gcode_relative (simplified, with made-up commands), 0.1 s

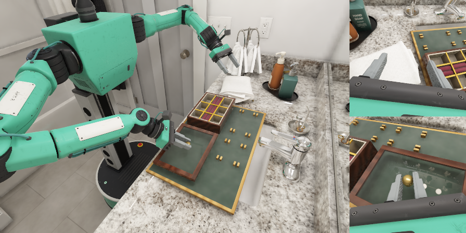R 587 -149 67, 69 40 -60, 50 -87 0, 21. L 598 325 168, 74 -27 -62, -34 -94 0, 82. Base. Camera 822 -574 599, -43 65 -63, 86 50 -7

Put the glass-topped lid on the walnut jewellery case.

T1 G91 G1 X-1.0 Y0.1 Z23.4 A0.0 B0.0 C0.0 S0.6
